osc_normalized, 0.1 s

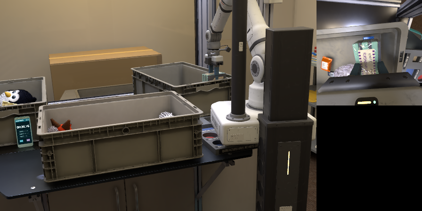R 571 129 187, 0 0 -100, -92 -40 0, 40. Base. Camera -1403 472 626, 96 -2 -28, -3 -100 -5

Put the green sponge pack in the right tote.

[-0.006, -0.007, -0.136, 0.000, 0.000, 0.000, 0.34, 0.000, 0.000, 0.000]
